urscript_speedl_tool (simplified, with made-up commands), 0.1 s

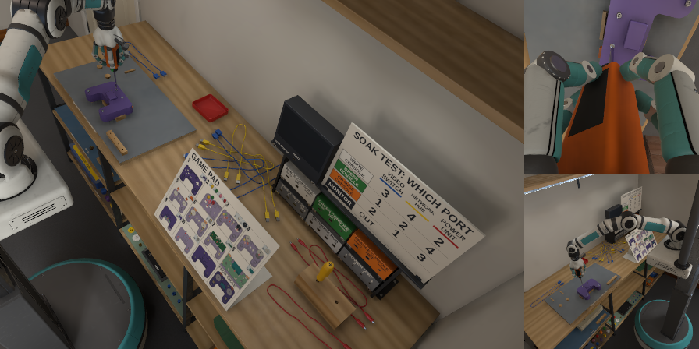R -422 976 1254, 0 100 0, -100 0 6, 41, tips 0 -29 146, 25 -9 146, 17 23 145, -18 22 147, -26 -11 147. Base. Camera 1983, 13 78 62, 99 -17 0

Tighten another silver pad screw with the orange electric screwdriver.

speedl(in_tool([-0.001, -0.004, 0.001, 0.00, 0.00, 0.00]), a=5)
rq_move(213)
set_thumb([0.000, 0.000, 0.000])
set_index([0.000, 0.000, 0.000])
set_middle([0.000, 0.000, 0.000])
set_ring([0.000, 0.000, 0.000])
set_little([0.000, 0.000, 0.000])
set_base([0.000, 0.000, 0.00])
